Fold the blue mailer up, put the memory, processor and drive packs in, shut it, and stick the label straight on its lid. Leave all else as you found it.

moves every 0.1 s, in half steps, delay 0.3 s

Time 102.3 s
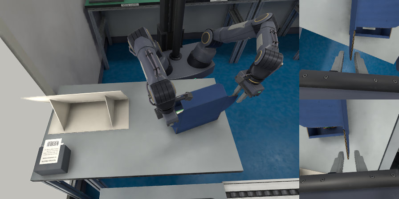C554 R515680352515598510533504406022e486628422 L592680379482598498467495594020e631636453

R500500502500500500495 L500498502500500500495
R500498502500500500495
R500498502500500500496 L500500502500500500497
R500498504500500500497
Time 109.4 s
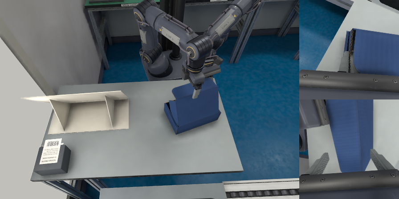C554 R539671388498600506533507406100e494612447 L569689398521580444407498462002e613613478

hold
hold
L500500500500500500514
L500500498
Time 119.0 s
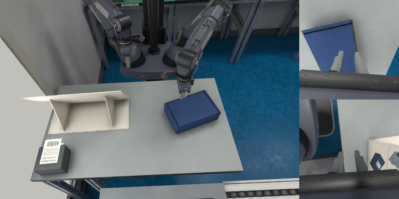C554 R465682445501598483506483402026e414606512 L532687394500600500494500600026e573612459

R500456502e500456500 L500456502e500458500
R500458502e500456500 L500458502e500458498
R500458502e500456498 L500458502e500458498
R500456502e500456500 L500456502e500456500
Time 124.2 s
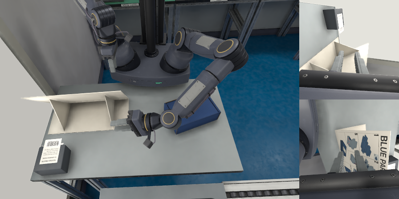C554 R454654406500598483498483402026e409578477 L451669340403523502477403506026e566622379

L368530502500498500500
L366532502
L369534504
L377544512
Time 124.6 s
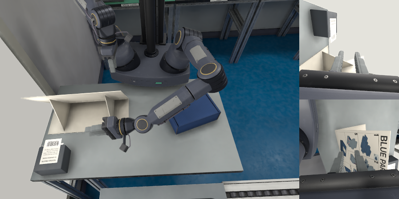C554 R454654406500598483498483402026e409578477 L424676338402517496483401498026e547636371

L390558521
L424570533
L455570541
L485542529
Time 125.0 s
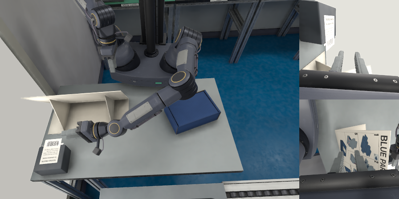C554 R454654406500598483498483402026e409578477 L398685340402517496483402498026e523647373

L497518513
L501498504498500501500
hold
hold
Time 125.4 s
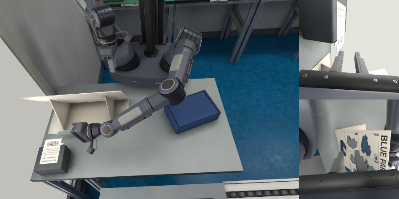C554 R454654406500598483498483402026e409578477 L392695345402517496483402499026e518656374

L502498501
hold
hold
L504498501
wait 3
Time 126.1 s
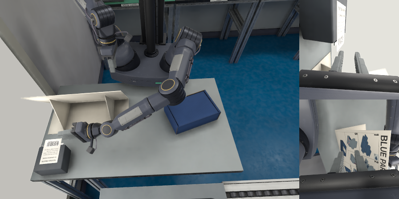C554 R454654406500598483498483402026e409578477 L392695345402518496483402499026e518656374

L502516501
L502534499
L502538499
L501528502
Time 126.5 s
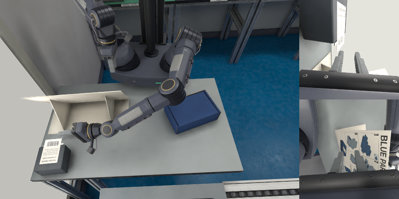C554 R454654406500598483498483402026e409578477 L392695345402517496483402499026e518657374

L490518503
L478508502
L469504500
L469500500
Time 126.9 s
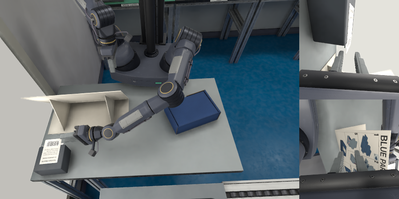C554 R454654406500598483498483402026e409578477 L392703344402517496483402499026e516662375

L477496500
L488492501
L496490501
L501488502
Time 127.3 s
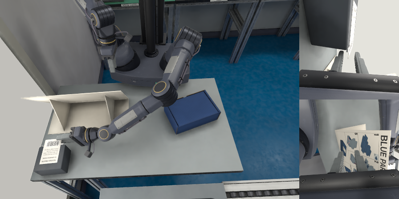C554 R454654406500598483498483402026e409578477 L386704344402517496483402499026e508663378

hold
hold
hold
L502498501500500500495
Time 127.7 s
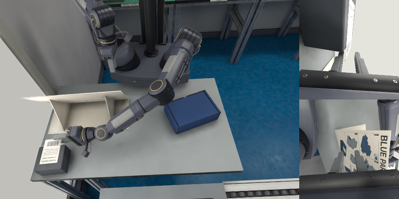C554 R454654406500598483498483402026e409578477 L384702344402518496482402499026e508662378

hold
hold
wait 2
L502498501498500501495
hold
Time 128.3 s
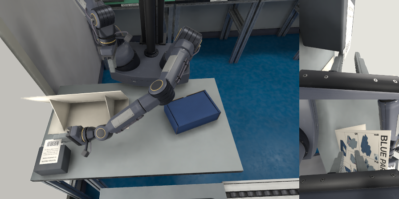C554 R454654406500598483498483402026e409578477 L385702344402518496482402499021e508662378

L502498501500500500495
hold
L502496501500500500497
hold
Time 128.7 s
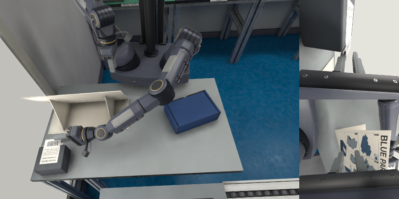C554 R454654406500598483498483402026e409578477 L385702344402518496482402500011e508662378

L503498503500500500497
hold
hold
hold
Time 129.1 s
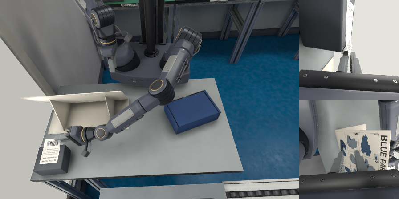C554 R454654406500598483498483402026e409578477 L385702344402518496482402499000e508662378

hold
L502486499
L502472499501500502500
L501460496
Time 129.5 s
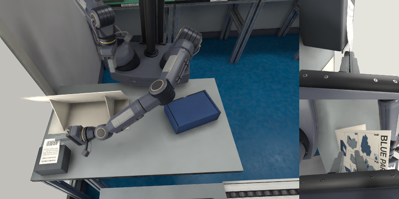C554 R454654406500598483498483402026e409578477 L385702344402518495482402499000e508662378

L502456493
L503454487
L506454484
L516452483
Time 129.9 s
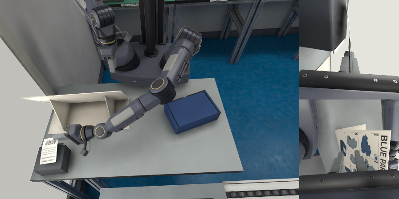C554 R454654406500598483498483402026e409578477 L385696343402517495483401499000e508657377

L529452484
L545456484
L557460487
L542474493
